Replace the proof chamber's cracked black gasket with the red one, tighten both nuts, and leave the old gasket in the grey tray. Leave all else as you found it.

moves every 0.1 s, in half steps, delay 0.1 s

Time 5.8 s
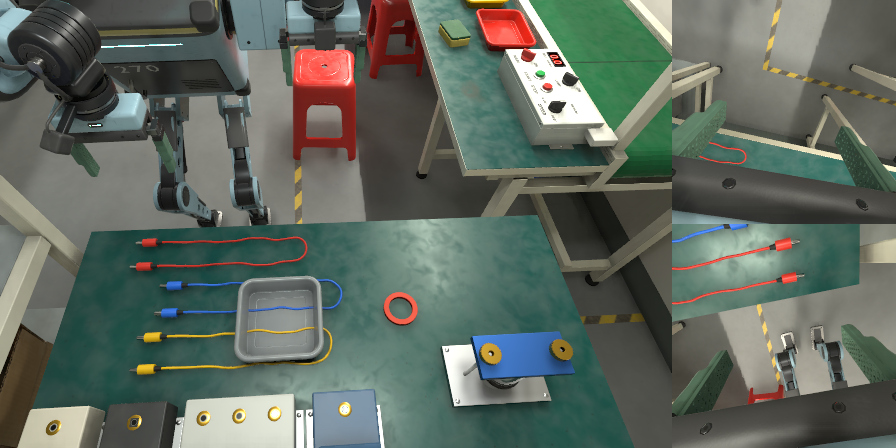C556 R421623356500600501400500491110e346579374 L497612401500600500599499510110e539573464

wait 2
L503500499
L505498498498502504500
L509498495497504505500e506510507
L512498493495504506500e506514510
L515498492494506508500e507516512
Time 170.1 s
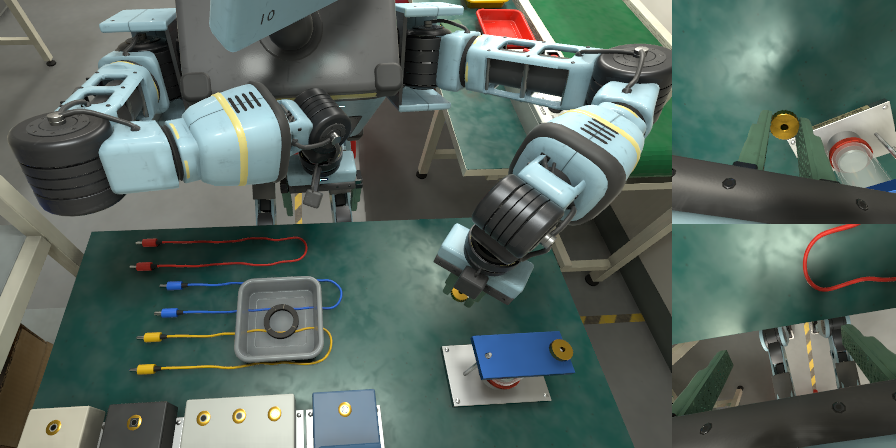C556 R497652359500600501401500489110e427585326 L552642310500600500588500452025e605587367

L502454468502392501500
L504456464500390500500e477488483
L504462460500390500500e475490482
L503468457500390500500e469480481
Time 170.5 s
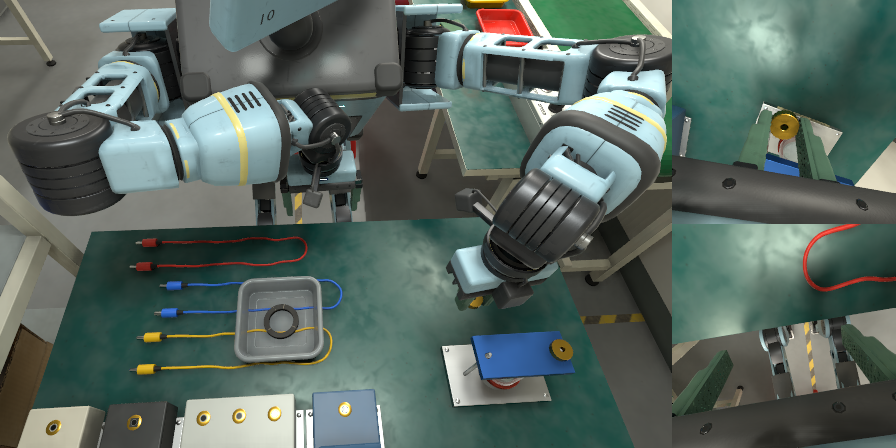C556 R496652359500600501401500489110e427585326 L553632303500600500595500532025e601582364

L503470453500390500500e466478482
L503476451500390500500e461482475
L505482452500390500500e462484478
L503488455500392500500e463486480
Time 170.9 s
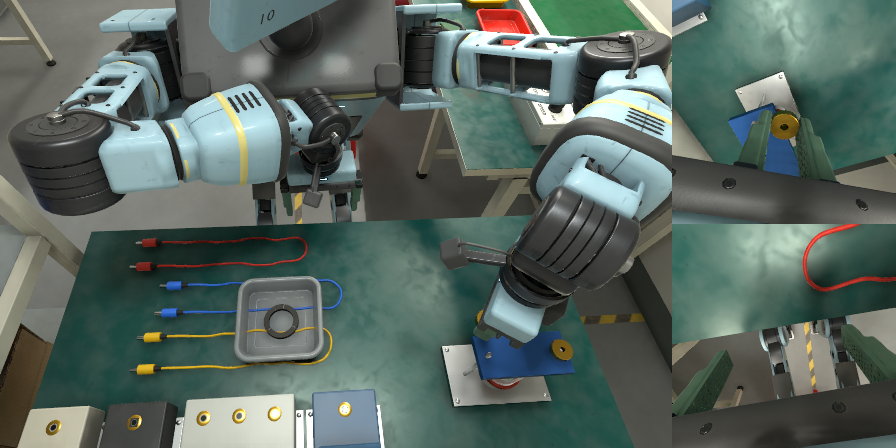C556 R497652359500600501401500489110e427585326 L553626293500600500541500591025e593578360

L503502461500402500500e469494481
L502514468500414500500e476500484
L502518481500424500500e486500491
L501518494500434500500
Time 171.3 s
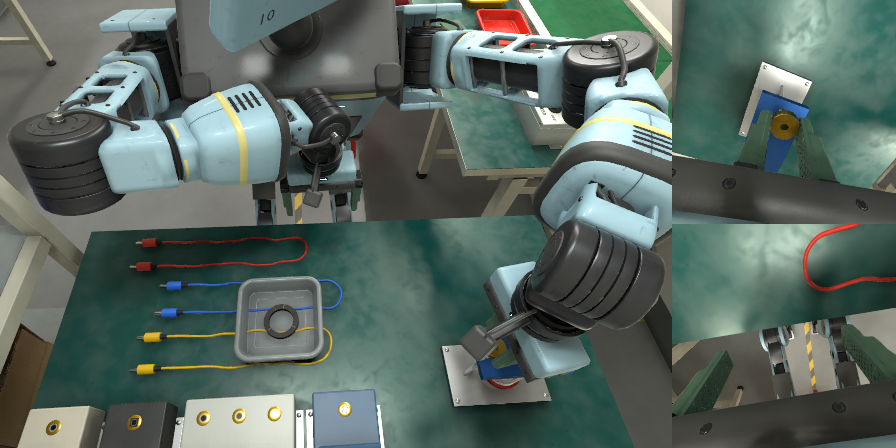C556 R497652359500600501401500489110e427584326 L554627285500600500471500596025e586576355

L500510500500460500500
hold
hold
hold
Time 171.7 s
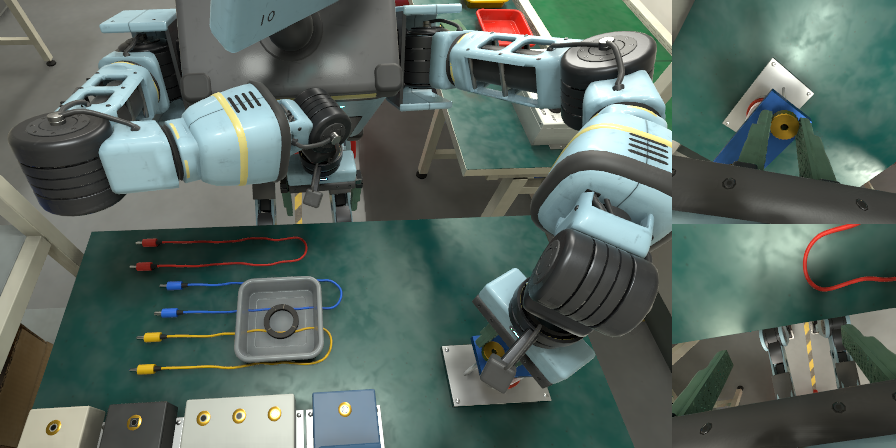C556 R497652359500600501401500489110e427585326 L554629285500600500449500586025e586577355

L501500503
L503502504
L504504502
L502508501
L500508500
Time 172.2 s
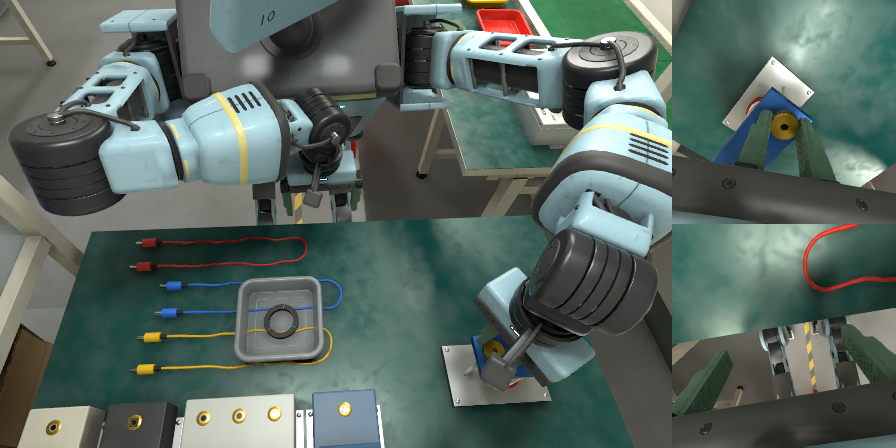C556 R497652359500600501401500489110e427585326 L555630285500600500449500586025e587577355

L500508500
L500508500
L500508500
L500508500
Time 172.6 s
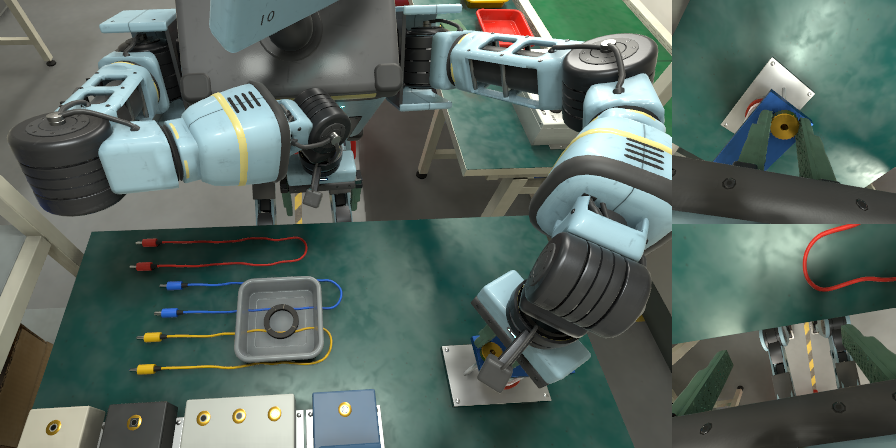C556 R496652359500600501401500489110e427585326 L555631285500600500449500586025e587577355

L500500500
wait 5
L500502500500548500500
L500502500498598499500
L500502500498618499500e505512498
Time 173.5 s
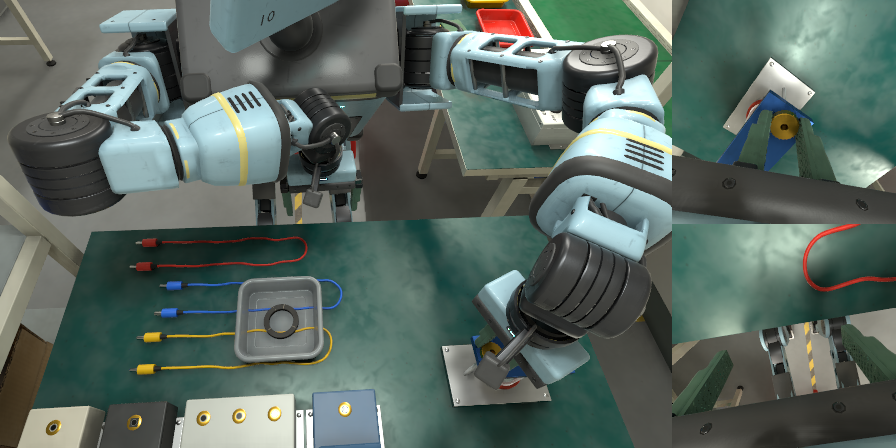C556 R496652359500600501401500489110e427585326 L555631285500600500462500592025e587578355

L499502502500620500500
L499502502500620500500
L499502502500622500500e506512501
L500502504500622500500
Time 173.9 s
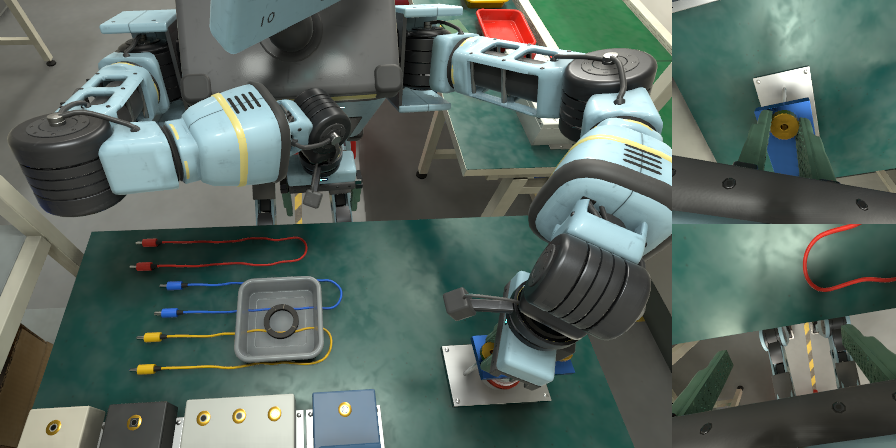C556 R497652359500600501401500489110e427585326 L555631285500600500547500588025e588582354

L500502504500622500500
L500502504500622500500e505512498
L500502504500622500500
L502502505500620500500e506510501
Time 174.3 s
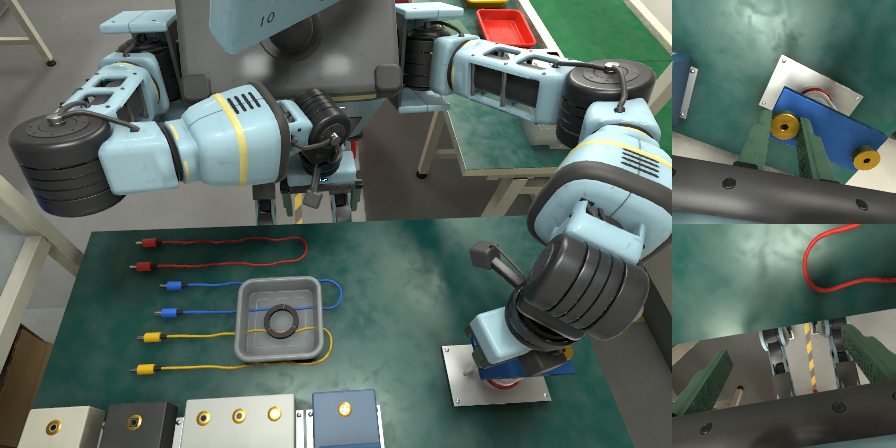C556 R496652359500600501401500489110e427585326 L554631285500600499598500518025e589584353

L502502505502620501500
L502502505501622498500e502510496
L502502505501620498500
L503502504501620498500e501508498
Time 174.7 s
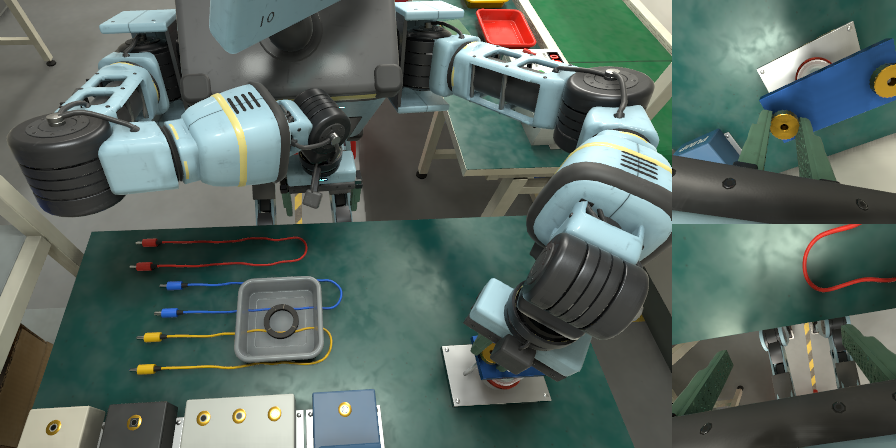C556 R496652359500600501401500489110e427585326 L554631285500600499575500434025e589586353

L503502504500622500500
L503502504500620500500e503508499
L504502502498620499500
L504502502498620499500
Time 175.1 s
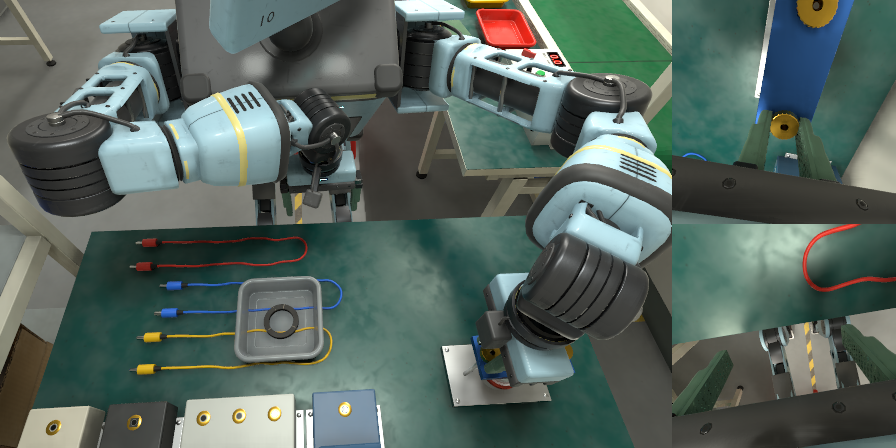C556 R496652359500600501401500489110e427585326 L554631285499600500496500400025e590588352

L504502502498620499500e503506499
L502502501498620499500
L503502499498620499500
L503502499499620502500e501506498
